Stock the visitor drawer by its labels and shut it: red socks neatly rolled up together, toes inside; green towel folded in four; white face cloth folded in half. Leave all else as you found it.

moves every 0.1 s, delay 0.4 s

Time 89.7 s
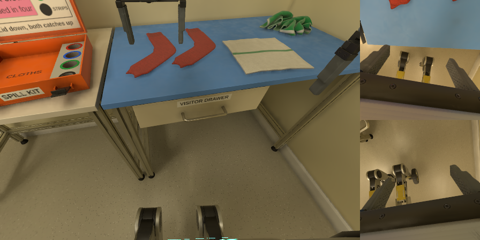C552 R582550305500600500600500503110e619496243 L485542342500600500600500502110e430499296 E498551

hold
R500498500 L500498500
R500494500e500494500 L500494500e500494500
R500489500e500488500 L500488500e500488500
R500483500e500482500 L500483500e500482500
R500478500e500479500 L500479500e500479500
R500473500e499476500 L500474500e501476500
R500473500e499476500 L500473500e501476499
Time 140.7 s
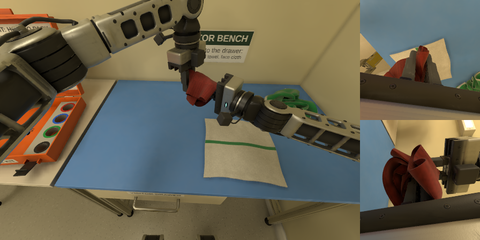C549 R511565341425504566487401492004e613560267 L506572344507599493565500576015e445530306 E500548

R509499490
R512499488
R514500487
R516499486
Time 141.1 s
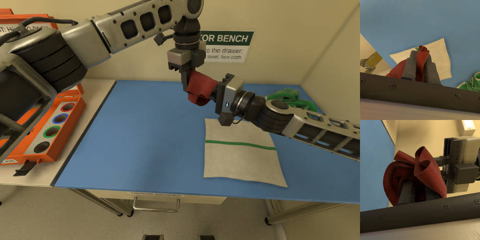C549 R512565340425504566487401492018e614560265 L507572344508599493566500575014e445531306 E500548

R520499484
R523499481
R524499479
R522499480
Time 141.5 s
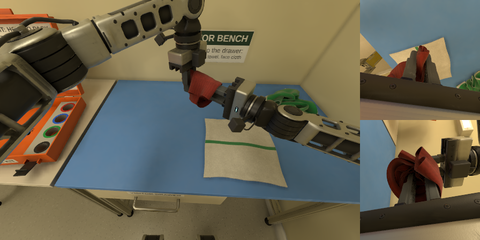C549 R517565335425504566488401492018e617559260 L507572344508599493565500576013e445531306 E500548

R520499483
R516499487
R509499493
R503500498500500500500
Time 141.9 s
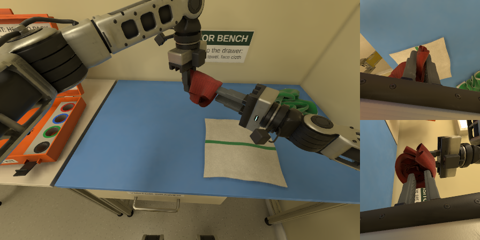C549 R526564327425505566487401492018e623557247 L507572344508599493565500576013e445531306 E500548

hold
hold
hold
hold
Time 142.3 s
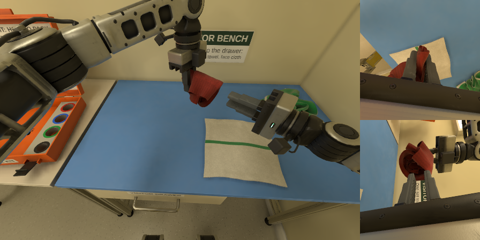C549 R532564322424504565487401492018e625556236 L507572344508599493565500576013e445530306 E500548

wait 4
R500500500500500500522 L487508493502506495500
L474516486503512490500
L465520483504514488500
L467519483504515488500
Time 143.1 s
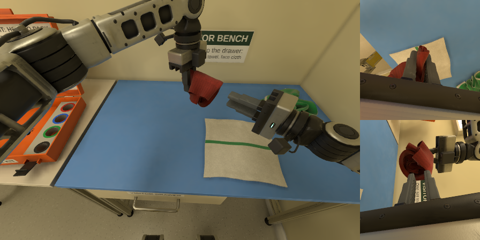C549 R532564322425505565487401492018e625556236 L507572344508599493565500576013e445530306 E500548

L468519482504516488500
L468519482504516488500
L468519483504515488500e452517473
L468519483504515488500
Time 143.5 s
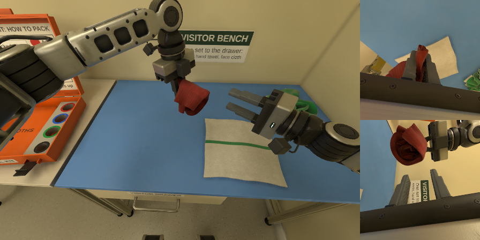C549 R532564322424505565487401492040e625556236 L497579339520598496576487564013e423540303 E500548

L468519482504515488500
L468519482505515488500
L468518482505515488500
L468518482505516489500
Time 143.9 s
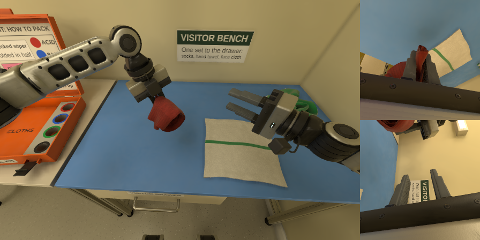C549 R532564322424505565487401492040e625556236 L485586332535594496583471547013e407547295 E500548

L468518482505516489500
L468519482504515488500
L468519482504514488500
L469520484504513488500
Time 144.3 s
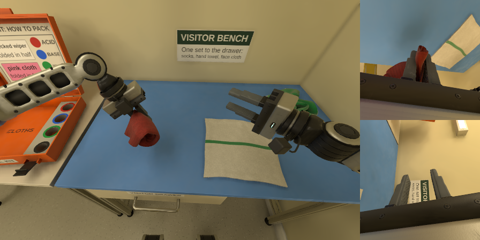C549 R532564322424505565487401492040e625556236 L471594325550587493585454527013e390552280 E500548

L472524488503510487500
L474527492502506487500
L476528495501503488500
L477527498501501490500
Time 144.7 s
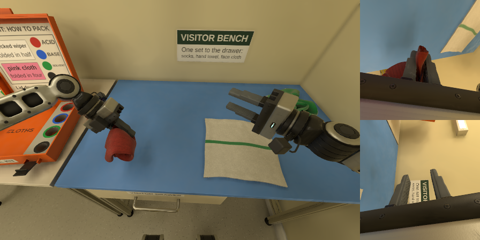C549 R532564322424505565487401492040e625556236 L456602316563576486577437504013e380555264 E500548

L477522499500501493500
L475516501
L476510501
L478506501e499497500
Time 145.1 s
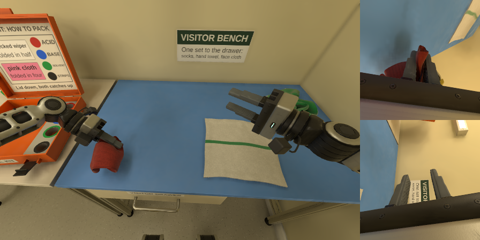C549 R532564322425505565487401492040e625556236 L446612313573566482566425497013e378558259 E500548

L486503500
hold
hold
hold
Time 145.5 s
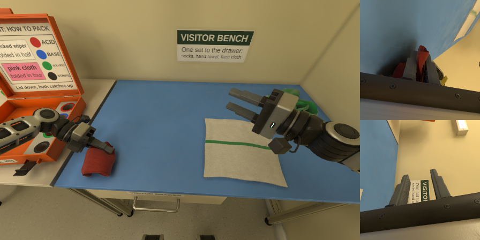C549 R532564322425505565487401492040e625556236 L436620314577561482561421497013e379560258 E500548

hold
hold
hold
hold
hold
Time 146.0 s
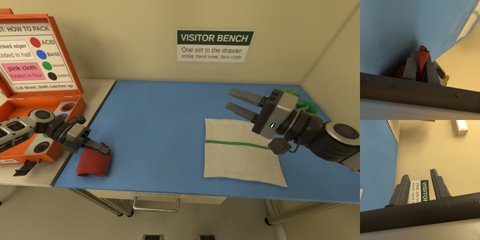C549 R532564322425505565487401492040e625556236 L432620314577561482562421497013e379560258 E500548

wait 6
R500500500502499498500
R499500499504499496500
R498501499506498494500
R497502499509497492500
R496502499511495490500
R495503497514494488500
R496503497517494486500
R495505497519493485500e499501504
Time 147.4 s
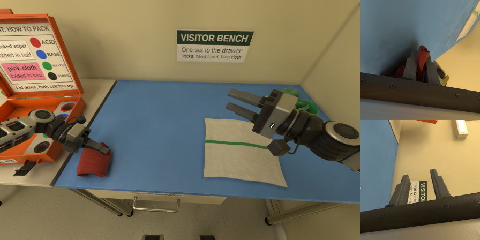C549 R531564322424505564482402487040e625555236 L432620314577561482562421497013e379560258 E500548

R495507496521492483500
R495508496523491481500
R494509495525489479500e500498507
R495511495528488478500e500497508 L500500500
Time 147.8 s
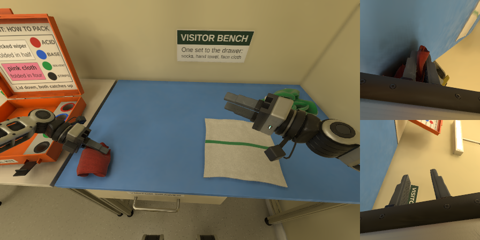C549 R529565321419507559466414463040e624556238 L432620314577561482562421497013e379560258 E500548

R496513495530487477500e500497507
R497515495531486476500e499498508
R498517494533484476500e499498508
R500519494534482475500e499498508
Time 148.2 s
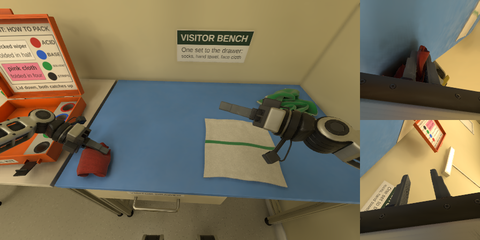C549 R527569319415511551454440435040e624556240 L432621314577561482562421497013e379560258 E500548

R502520495535481475500e499498508
R504522495535480475500e499497508
R507524495535478475500e499496509
R510525496535476475500e499495509
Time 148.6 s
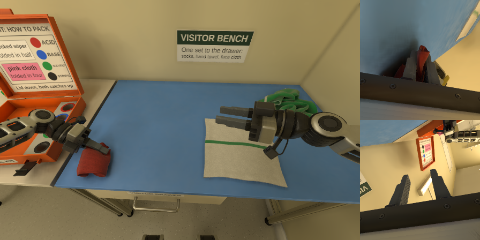C549 R526576317410523538461500408040e624555244 L432621314577561482562421497013e379560258 E500548

R512526497535474475500e499495509
R515526498534472475500e499495509
R518526498532471476500e499495509
R522525500531470476500e499495508
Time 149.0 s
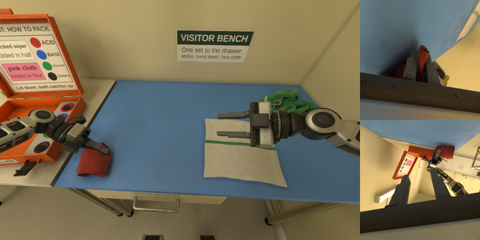C549 R527584315411537528494550413040e624554246 L432621314577561482562421497013e379560258 E500548

R525524501529469477500e499494508
R526523501526468477500e499494508
R529522502524467478500e499494508
R530519503521467479500e500494506
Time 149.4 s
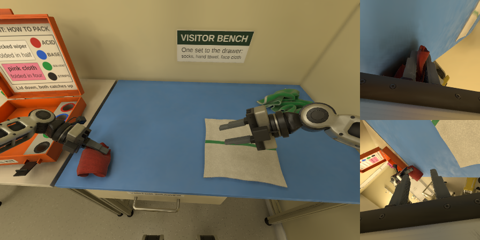C549 R533595314420557517545577455040e623552250 L432621314577561482562421497013e379560258 E500548

R532517504519468479500e499494507
R533514504516468480500e499495506
R533512504513469481500e499494506
R533510504511470483500e499493506
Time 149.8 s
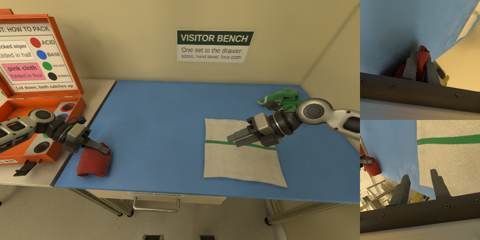C549 R545605314437577509577562514040e623549253 L432621314577561482562421497013e379560258 E500548

R532507504509472484500e499494505
R531505504507474484500e499495505
R529503504505476485500e499495505
R527502504504478487500e499496504
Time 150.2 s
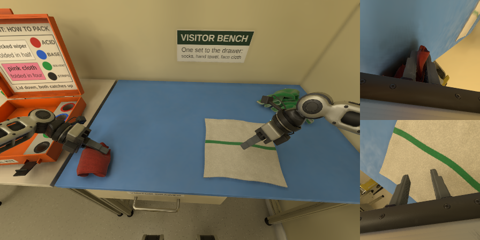C549 R559612316458591505573530562040e623547256 L432621314577561482562421497013e379560258 E500548

R525501503502481489500e499495504
R522500503501483490500
R519499502501485491500
R516499502500488492500
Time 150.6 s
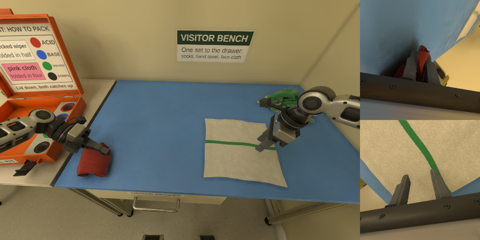C549 R573614318481598502544507590040e622544258 L432621314577561482562421497013e379560258 E500548

R513499501500491494500
R509499501500493496500
R506499500500496497500
hold
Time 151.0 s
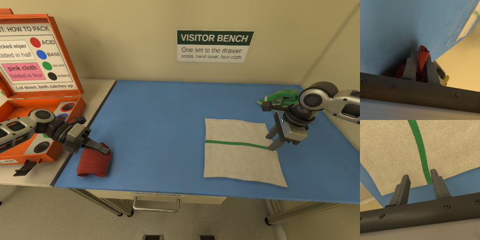C549 R581614319493600501523501597040e622543258 L432621314577561482562421497013e379560258 E500548

hold
R500500500 L499500500
L493500501
L489500501500500499510
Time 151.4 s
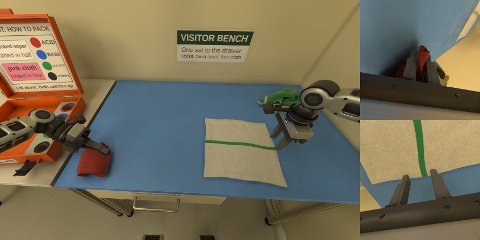C549 R586613319500600500512500599040e622542259 L432621314577561482562421497013e379560258 E500548

L493497500500500499506
L500495499500500500514
L505493500
L505493500500500500522
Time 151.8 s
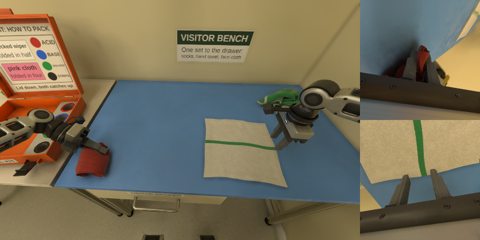C549 R586613319500600500512500599040e622542259 L430621314577561482561421497023e379560258 E500548

L505493500
L503493500
L495490504
L486486507
